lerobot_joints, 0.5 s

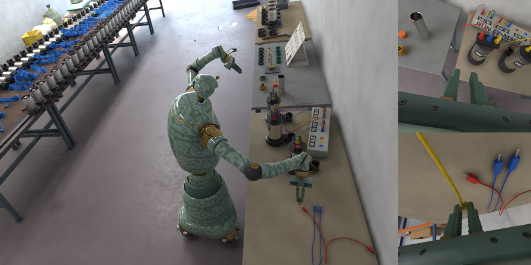R joints 77 67 -75 80 105 -138 4, 445 -599 75, -33 -55 -77, 86 -52 0, 12. L joints 132 83 -79 121 133 -103 55, 454 346 388, 60 -22 -77, -34 -94 1, 20. Torso joints 247. Base. Camera -81 -1573 1428, 7 79 -61, 96 -21 -17
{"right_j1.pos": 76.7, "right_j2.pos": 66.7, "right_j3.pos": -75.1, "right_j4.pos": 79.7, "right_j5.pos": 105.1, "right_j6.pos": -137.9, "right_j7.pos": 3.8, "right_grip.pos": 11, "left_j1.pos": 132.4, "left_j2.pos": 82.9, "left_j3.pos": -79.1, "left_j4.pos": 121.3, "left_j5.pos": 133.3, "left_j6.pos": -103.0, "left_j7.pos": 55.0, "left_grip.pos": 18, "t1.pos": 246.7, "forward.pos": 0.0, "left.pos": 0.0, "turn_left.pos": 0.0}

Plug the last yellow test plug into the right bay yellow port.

{"right_j1.pos": 96.1, "right_j2.pos": 55.8, "right_j3.pos": -76.3, "right_j4.pos": 61.9, "right_j5.pos": 132.7, "right_j6.pos": -147.8, "right_j7.pos": 27.2, "right_grip.pos": 0, "left_j1.pos": 132.3, "left_j2.pos": 82.9, "left_j3.pos": -79.1, "left_j4.pos": 121.3, "left_j5.pos": 133.3, "left_j6.pos": -103.0, "left_j7.pos": 54.9, "left_grip.pos": 18, "t1.pos": 246.7, "forward.pos": 0.0, "left.pos": 0.0, "turn_left.pos": 0.0}
